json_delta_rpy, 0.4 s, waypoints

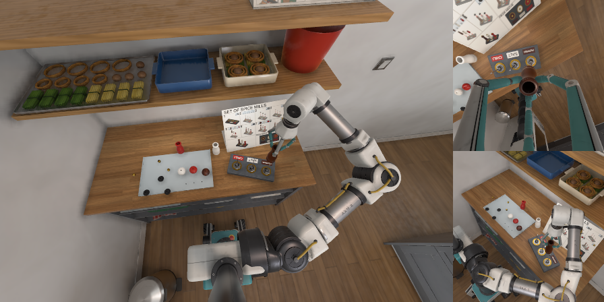R 429 -284 329, 0 0 -100, -86 -51 0, 32, tips 0 -23 199, 20 12 199, -19 11 199. Base. Camera 68 -15 1011, 48 -4 -87, -10 -100 0

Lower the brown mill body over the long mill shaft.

{"arm": {"position": {"x": 6.0, "y": -17.3, "z": -122.8}, "rotation": {"roll": 0.1, "pitch": 0.1, "yaw": 0.0}, "grip": 0.10, "thumb": {"thumb_x": 0.0, "thumb_y": 15.2, "thumb_z": -4.1}, "index": {"index_x": -20.9, "index_y": -12.0, "index_z": -7.9}, "middle": {"middle_x": 21.5, "middle_y": -13.5, "middle_z": -8.0}}, "base": {"forward": -0.1, "left": -0.2, "turn_left": 0.0}}
